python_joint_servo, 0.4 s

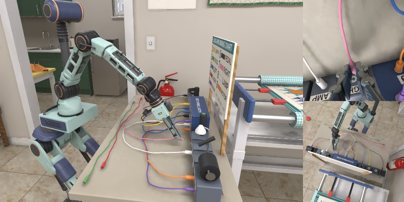R joints 14 35 11 93 11 24 -31, 697 -16 59, 49 14 -86, -27 96 0, 11. Torso joints 233. Base. Camera 919 -838 548, -37 86 -35, 92 39 0
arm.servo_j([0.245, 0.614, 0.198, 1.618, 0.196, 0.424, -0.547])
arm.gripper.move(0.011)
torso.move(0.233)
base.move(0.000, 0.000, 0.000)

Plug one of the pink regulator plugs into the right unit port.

arm.servo_j([0.243, 0.625, 0.196, 1.625, 0.195, 0.405, -0.547])
arm.gripper.move(0.000)
